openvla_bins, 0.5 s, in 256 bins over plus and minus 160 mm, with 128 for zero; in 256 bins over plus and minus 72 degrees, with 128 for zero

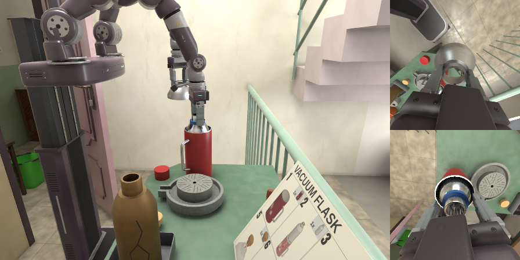R 10 -43 983, 2 94 34, 22 32 -92, 84. L -76 -225 1167, 1 94 34, 79 -22 58, 57. Base. Camera 539, -2 -94 -33

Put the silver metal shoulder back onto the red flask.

126 103 118 128 128 127 118 128 128 128 128 128 128 128 128 128 128
